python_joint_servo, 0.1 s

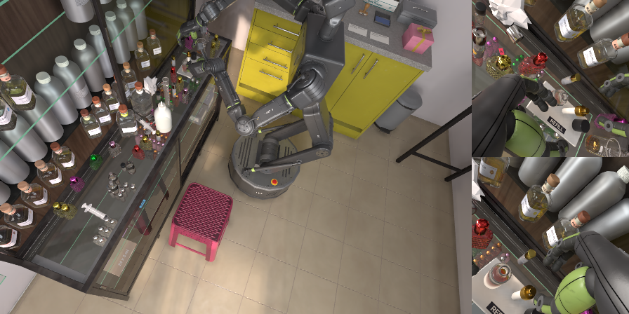R joints 100 26 -114 81 68 -50 64, 627 -108 140, 1 0 -100, 99 10 1, 40, tips 15 19 124, 23 74 125, 6 74 125, -10 40 66, -21 39 60. L joints 38 17 -40 99 34 -67 112, 558 -25 125, 17 -90 -41, -74 -39 55, 49, tips 15 -15 124, 24 -79 126, 6 -80 126, -10 -40 66, -21 -39 59. Torso joints 438. Base. Camera 313 1059 1142, -5 -50 -86, -97 -18 16
right.servo_j([1.752, 0.449, -1.995, 1.419, 1.181, -0.869, 1.109])
right.gripper.move(0.040)
right.move_thumb(0.015, 0.019, 0.124)
right.move_index(0.023, 0.074, 0.125)
right.move_middle(0.006, 0.074, 0.125)
right.move_ring(-0.010, 0.040, 0.066)
right.move_little(-0.021, 0.039, 0.060)
left.servo_j([0.657, 0.298, -0.704, 1.726, 0.587, -1.167, 1.950])
left.gripper.move(0.049)
left.move_thumb(0.015, -0.015, 0.124)
left.move_index(0.024, -0.079, 0.126)
left.move_middle(0.006, -0.080, 0.126)
left.move_ring(-0.010, -0.040, 0.066)
left.move_little(-0.021, -0.039, 0.059)
torso.move(0.438)
base.move(0.000, 0.000, 0.000)

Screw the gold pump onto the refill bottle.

right.move_ring(-0.010, 0.041, 0.066)
right.move_little(-0.021, 0.040, 0.060)
left.servo_j([0.606, 0.276, -0.744, 1.759, 0.342, -1.140, 2.031])
left.gripper.move(0.050)
left.move_thumb(0.015, -0.014, 0.124)
